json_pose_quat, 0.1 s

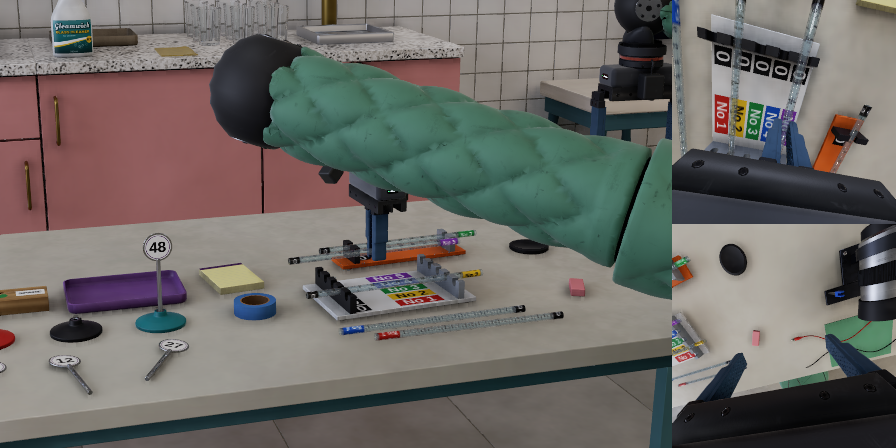R 802 24 210, 0 0 -100, 0 -100 0, 110. L 847 414 57, -1 0 -100, 99 14 -1, 8. Camera -703 850 574, 93 -22 -28, -23 -97 0
{"right": {"position": [0.802, 0.024, 0.210], "rotation": [0.001, 1.000, 0.000, -0.001], "gripper": 0.110}, "left": {"position": [0.847, 0.414, 0.057], "rotation": [0.001, -0.655, -0.756, 0.003], "gripper": 0.008}}

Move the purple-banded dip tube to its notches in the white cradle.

{"right": {"position": [0.802, 0.024, 0.211], "rotation": [0.001, 1.000, 0.000, 0.000]}, "left": {"position": [0.854, 0.416, 0.049], "rotation": [-0.001, -0.655, -0.755, 0.001], "gripper": 0.000}}
